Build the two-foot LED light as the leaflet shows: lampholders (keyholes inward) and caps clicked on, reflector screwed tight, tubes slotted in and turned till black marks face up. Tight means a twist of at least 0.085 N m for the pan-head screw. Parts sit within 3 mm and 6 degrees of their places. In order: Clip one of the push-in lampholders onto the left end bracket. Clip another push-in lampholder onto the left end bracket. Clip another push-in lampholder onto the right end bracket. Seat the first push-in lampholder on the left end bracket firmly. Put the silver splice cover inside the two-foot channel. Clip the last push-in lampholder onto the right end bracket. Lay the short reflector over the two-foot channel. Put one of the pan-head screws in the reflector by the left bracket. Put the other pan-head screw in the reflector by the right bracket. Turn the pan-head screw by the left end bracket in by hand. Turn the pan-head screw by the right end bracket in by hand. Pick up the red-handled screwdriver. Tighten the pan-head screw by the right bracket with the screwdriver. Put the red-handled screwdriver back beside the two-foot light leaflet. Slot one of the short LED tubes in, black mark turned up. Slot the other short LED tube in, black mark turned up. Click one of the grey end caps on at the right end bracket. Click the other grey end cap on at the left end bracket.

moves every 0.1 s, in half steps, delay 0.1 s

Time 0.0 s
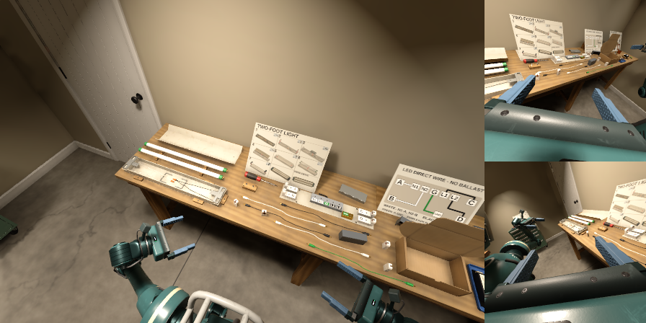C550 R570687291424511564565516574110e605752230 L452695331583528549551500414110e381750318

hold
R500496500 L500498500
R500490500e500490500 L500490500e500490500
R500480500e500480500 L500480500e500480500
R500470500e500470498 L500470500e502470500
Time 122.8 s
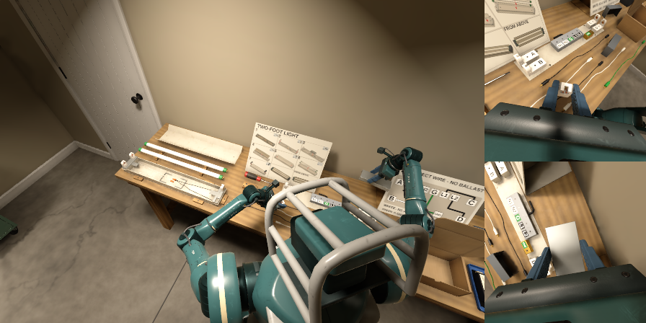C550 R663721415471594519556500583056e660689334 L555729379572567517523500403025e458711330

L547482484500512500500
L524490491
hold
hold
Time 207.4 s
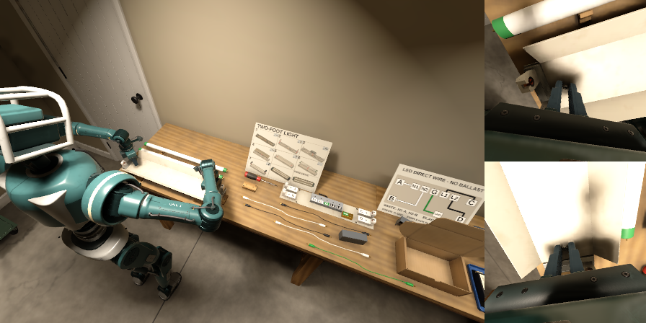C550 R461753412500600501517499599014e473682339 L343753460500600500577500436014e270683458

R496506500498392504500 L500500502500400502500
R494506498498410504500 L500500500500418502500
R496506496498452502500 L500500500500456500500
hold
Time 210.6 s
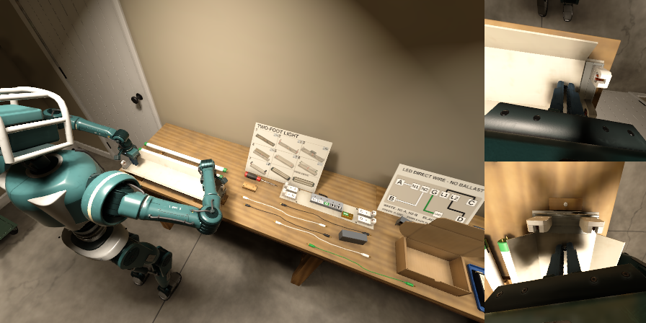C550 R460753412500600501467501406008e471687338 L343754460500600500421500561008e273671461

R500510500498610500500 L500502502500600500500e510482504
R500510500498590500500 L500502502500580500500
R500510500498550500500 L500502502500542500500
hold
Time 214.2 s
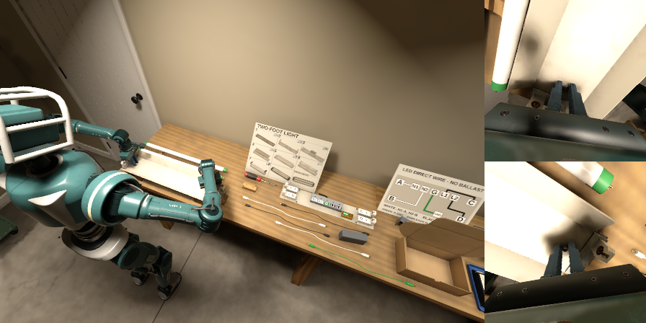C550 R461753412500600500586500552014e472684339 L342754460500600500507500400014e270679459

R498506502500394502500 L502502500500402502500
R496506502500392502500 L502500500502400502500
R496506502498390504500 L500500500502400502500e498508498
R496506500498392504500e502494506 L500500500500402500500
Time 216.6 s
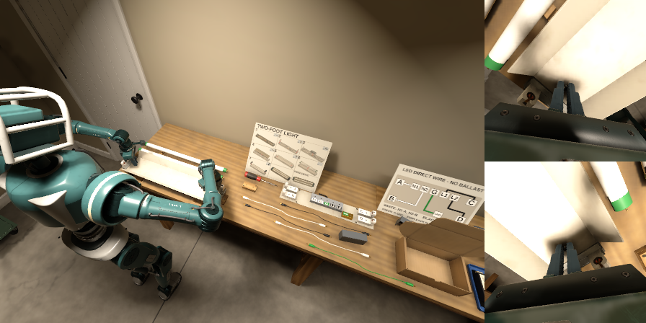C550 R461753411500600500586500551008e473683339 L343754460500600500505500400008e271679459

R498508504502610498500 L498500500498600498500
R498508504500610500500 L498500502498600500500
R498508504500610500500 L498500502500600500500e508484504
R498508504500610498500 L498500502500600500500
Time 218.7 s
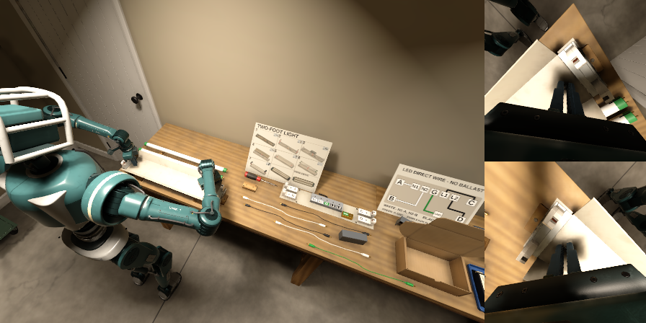C550 R460753412500600501414500449008e471689338 L343754460500600500474500597008e275669462

hold
hold
R500500500500500500500
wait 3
R500500500500500500510 L500502502500500500510
R500500500500500500506 L500502502500500500506
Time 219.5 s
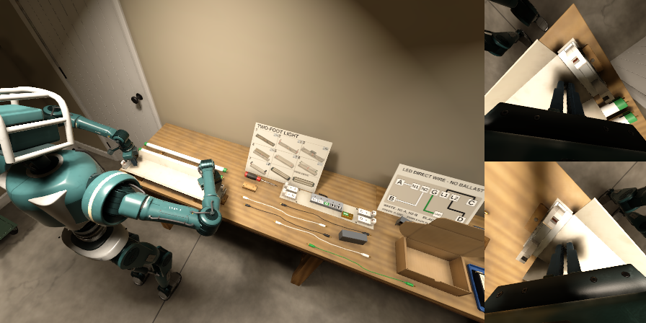C550 R460753412500600501414501448008e471689337 L343754460500600500474500597008e274668462

hold
hold
R500502502500494500500 L500502500500490500500
R500504502498456502500 L500502500500456500500
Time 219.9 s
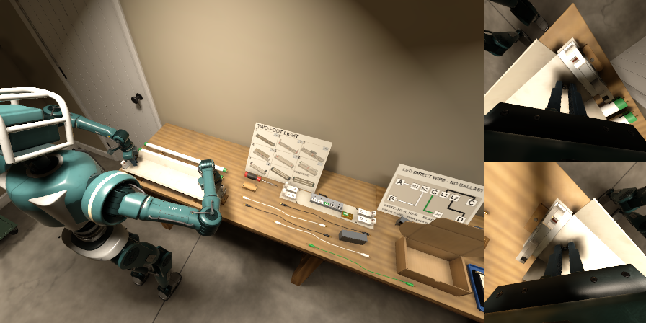C550 R460753412500600501415500448014e471689337 L343754460500600500473500596014e275669462

R500508500498416502500 L500502500500420502500
R498508500500398502500 L500502500500404502500
R496508500500394502500 L500502500500400500500
R494508500498390502500 L500500500500400500500
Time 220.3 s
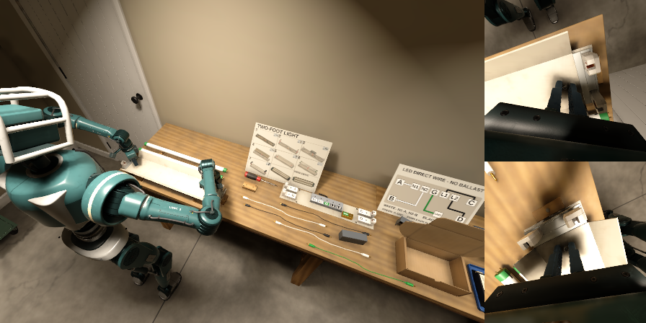C550 R461753412500600501458501409014e471687338 L343754460500600500425500567014e273671461

R492508500498390502500 L500500498500400502500
R492508500498390504500 L500500500500400502500e496508498
R494508498498392504500 L500500500502400500500
R494508496498392504500 L500502500502400500500
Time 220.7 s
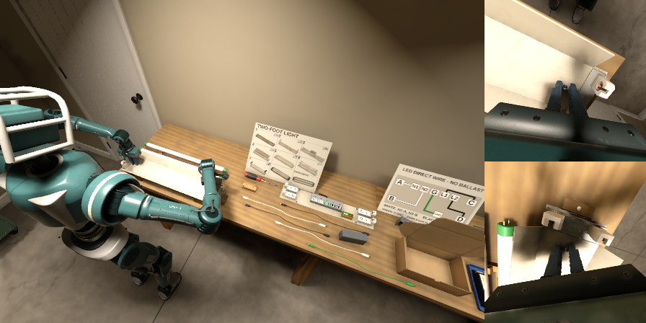C550 R461753412500600501535501406014e472686338 L342754460500600500400500499014e273673461

R494508494498392502500 L500500500500400500500
R496506494498392502500 L500500502500402502500e496510498
R496506496496390502500 L500500502500400502500
R498506496498390500500 L502500500500400502500
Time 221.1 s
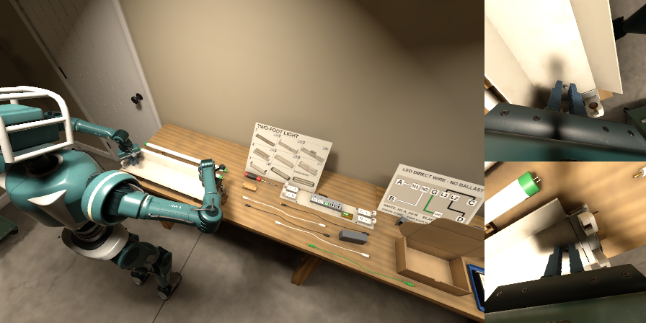C550 R460753412500600501591501458014e472685339 L342754460500600500426500432014e272676460

R496506496498392502500 L500500500500402500500
R496506494498392502500 L500500500500400500500e496506498
R500506496498392502500 L500500498500400500500
R500506496498392502500 L502500500502400502500
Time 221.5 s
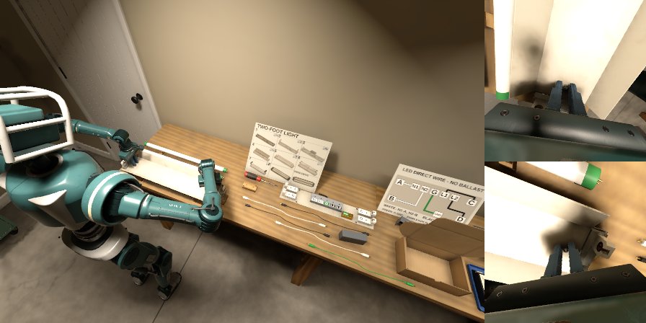C550 R460753412500600501594500535014e472684339 L342754460500600500491500400014e271678459

R498506498498394502500 L502502500500400502500
R496506502498392502500 L502500502500400502500
R494506502500390502500 L500502500500400502500
R492508502500392502500 L498502500500402502500
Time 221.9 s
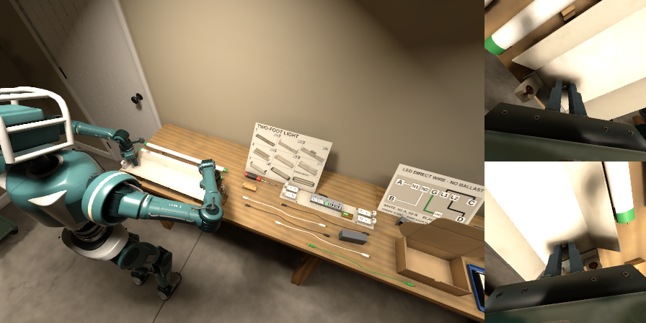C550 R461753412501600500541500591014e473683339 L343754460500600500560500420014e270682458

R494506500498394504500 L500500500500402500500e496510496
R494506500498392504500 L500500500502400500500
R494506498498400502500 L500500500502408502500
R494506498498440502500 L500500500500446502500
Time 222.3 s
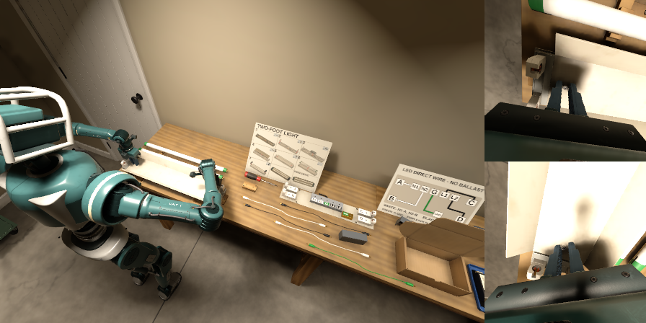C550 R461753412500600501466499594014e473682339 L343754460500600500598500480014e269684457

R496506496498478502500e502494504 L502500500500480500500
hold
R498506498498500500486 L500500500500500500486
hold
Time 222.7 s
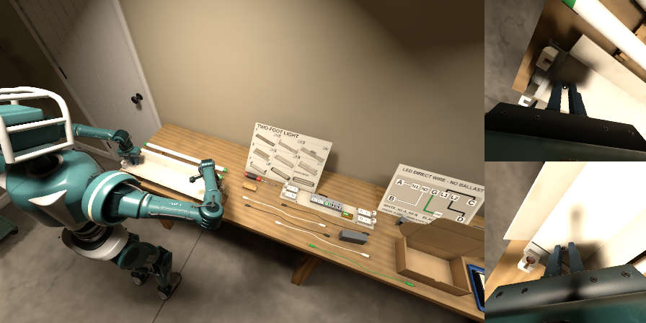C550 R460753412500600501449499586014e473681340 L343754460500600500600500496013e270685457

hold
hold
R496506500500510502500 L502500500500510500500
R496506500500548502500 L502500500500546500500
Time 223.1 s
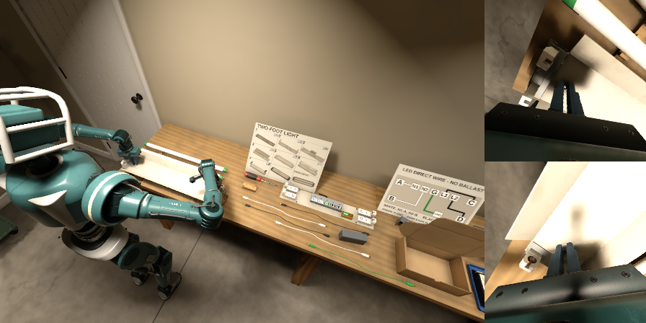C550 R461753412501600500450500586008e473681339 L342754460500600500600500496008e270685457

R496508502500588500500 L502500500498582498500
R494508502500606500500 L500500500498596498500e502482506
R494508502500608500500 L500500500500598498500
R494508502500608500500 L500500500500600498500
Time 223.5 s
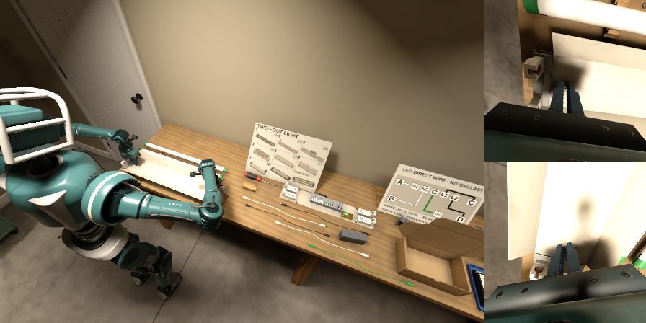C550 R461753411500600500508500600008e473682339 L343754460500600500581500442008e270682458

R496508504500610500500 L500500500500600500500
R496508504500610500500 L500502500498600500500
R496508504502608498500 L500502500498598500500e504480506
R496508504502608498500 L500502500498598500500
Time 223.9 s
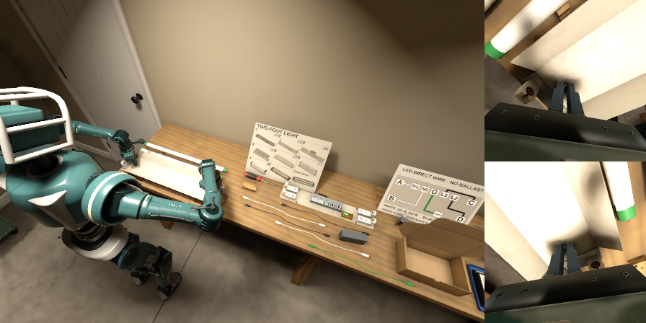C550 R461753411500600499576500565008e473683339 L343754460500600500521500402008e271679459

R496508506502610500500 L500502500498600500500
R498508506500612500500 L500502500498602500500
R498508506500610500500 L500502502498600500500
R498508506502610498500 L500502502498600500500
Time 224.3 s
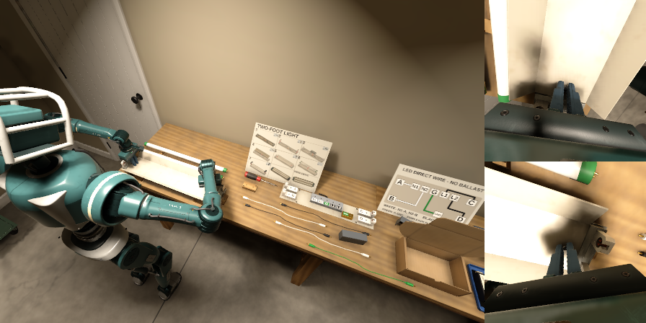C550 R460753411500600499600500492008e472685339 L343754460500600500450500413008e272676460

R498508506502610498500 L500502502498600500500
R500508506502608498500 L500502502498600498500
R500508504500608498500 L500502502498600498500e506482504
R500508504500610498500e498506502 L500502502500600500500
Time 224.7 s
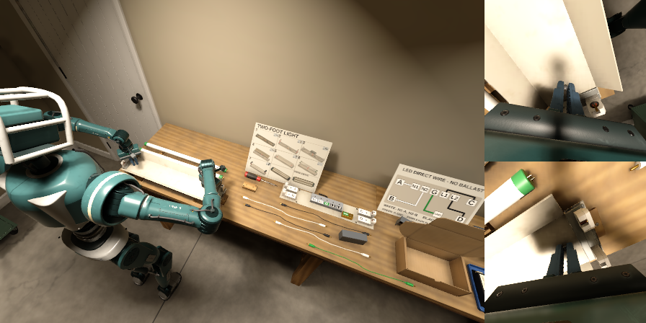C550 R460753411500600500565500424008e472686338 L343754460501600500405500469008e272674461

R500508504500610498500e498504502 L500502502500600500500
R500508504500610498500 L500502502500600500500
R500508504500612498500 L500502502500600500500
R500510502500610498500 L500504502500600500500
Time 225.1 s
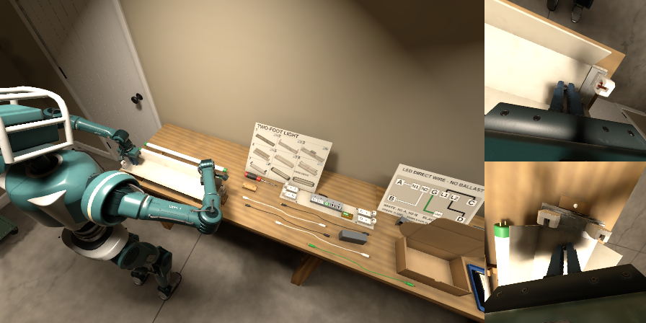C550 R460753412500600500492500400008e471687338 L343754460500600500409500541008e274671461

R500510502500610498500 L500504502498600500500
R500510502500608500500 L500504502498598500500
R500510502500600500500 L500504502500590500500
R500510502500564500500 L500504502500556500500
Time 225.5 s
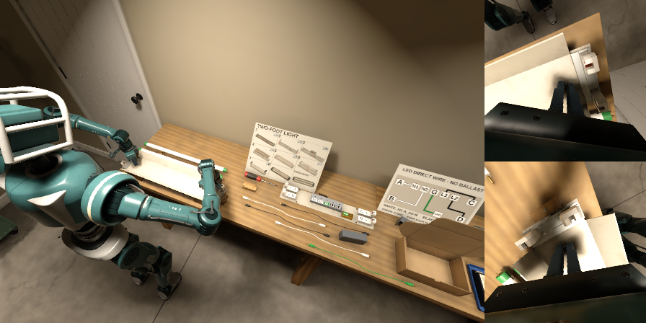C550 R460753412500600500424500435008e471689338 L343754460500600500458500591008e275669462

L500504502500520500500
hold
hold
R502502502500500500500 L502500502500500500500
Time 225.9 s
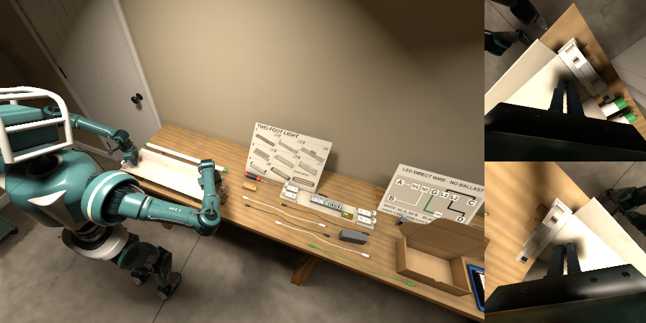C550 R460753412500600500414500449008e470689338 L343754460500600500474500597008e275669462

hold
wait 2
R500500500500500500500 L500500500500500500500
hold
hold
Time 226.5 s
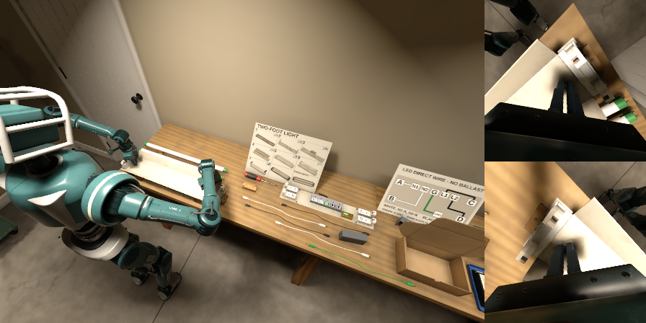C550 R460753412500600500414500449008e471689338 L343754460500600500474500597008e275669462

hold
R500500500500500500510 L500500500500500500510
R500500500500500500506 L500500500500500500506
hold
